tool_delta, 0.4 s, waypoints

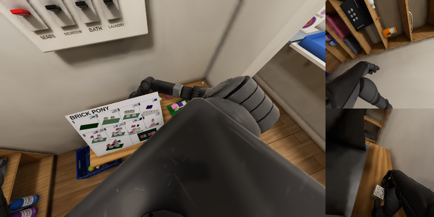R -188 685 378, 0 98 -19, -100 0 2, 28, tips 16 17 107, 16 77 108, 6 44 74, -10 40 66, -22 40 59. L -633 310 78, -52 -13 84, 81 -40 44, 96, tips 15 12 123, 21 -106 124, 4 -106 125, -13 -107 122, -28 -104 102. Base. Head -44 62. Camera 1437, 0 88 47, 100 0 0

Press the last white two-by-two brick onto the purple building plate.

R499500506500500500491t501506500i500493500m500500500r500500500l501500499 L500500500 B500500500 E501500
